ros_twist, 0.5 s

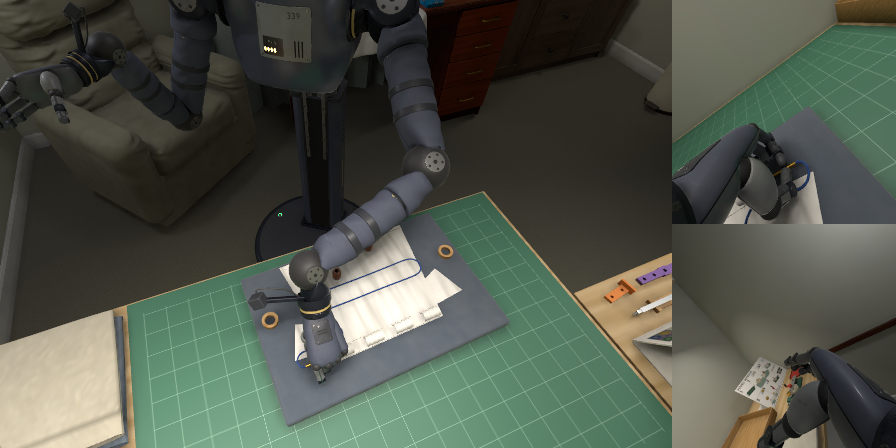R 510 -336 402, 89 41 -19, 43 -89 12, 96, tips 15 -12 123, 21 106 124, 4 106 125, -13 107 122, -28 104 102. L 671 220 19, 6 -7 -100, -81 -59 0, 0, tips 20 -36 107, 19 -54 108, 6 -45 63, -10 -43 56, -22 -42 51. Base. Camera 907 328 817, -59 -16 -79, -26 97 0

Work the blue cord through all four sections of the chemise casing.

right_twist: {linear: {x: 0.000, y: 0.000, z: 0.000}, angular: {x: 0.00, y: 0.00, z: 0.00}}
right_gripper: {position: 0.096}
right_thumb: {thumb_x: 0.000, thumb_y: 0.000, thumb_z: 0.000}
right_index: {index_x: 0.000, index_y: 0.000, index_z: 0.000}
right_middle: {middle_x: 0.000, middle_y: 0.000, middle_z: 0.000}
right_ring: {ring_x: 0.000, ring_y: 0.000, ring_z: 0.000}
right_little: {little_x: 0.000, little_y: 0.000, little_z: 0.000}
left_twist: {linear: {x: 0.023, y: -0.034, z: -0.008}, angular: {x: 0.00, y: 0.00, z: 0.00}}
left_gripper: {position: 0.000}
left_thumb: {thumb_x: -0.004, thumb_y: -0.017, thumb_z: 0.000}
left_index: {index_x: 0.002, index_y: 0.016, index_z: -0.002}
left_middle: {middle_x: 0.000, middle_y: 0.004, middle_z: 0.022}
left_ring: {ring_x: 0.000, ring_y: 0.006, ring_z: 0.021}
left_little: {little_x: 0.001, little_y: 0.006, little_z: 0.018}
cmd_vel: {linear: {x: 0.000, y: 0.000}, angular: {z: 0.000}}
